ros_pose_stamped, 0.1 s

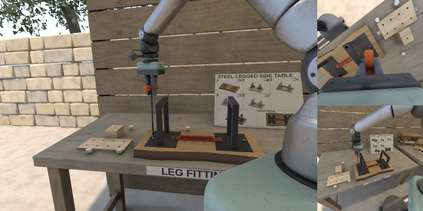R 637 30 231, 1 0 -100, 93 37 1, 19. Camera -85 379 355, 86 -45 -22, -47 -88 -4
pose: {position: {x: 0.6372, y: 0.0302, z: 0.2309}, orientation: {x: 0.560, y: 0.828, z: 0.003, w: 0.001}}
gripper: {position: 0.0193}

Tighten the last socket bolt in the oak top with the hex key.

pose: {position: {x: 0.6372, y: 0.0297, z: 0.2283}, orientation: {x: 0.560, y: 0.828, z: 0.003, w: 0.001}}
gripper: {position: 0.0000}
